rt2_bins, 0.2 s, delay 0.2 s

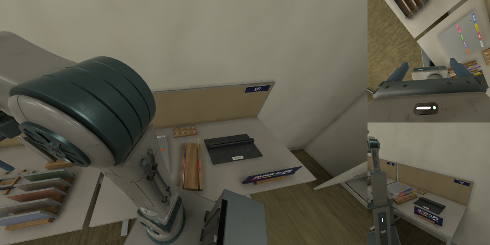R 428 29 492, 0 0 -100, 0 -100 0, 110. Base. Head -69 43. Camera -47 72 787, 26 -69 -68, -94 -35 0

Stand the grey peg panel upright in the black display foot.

0 118 120 116 133 135 144 0 128 128 128 128 128
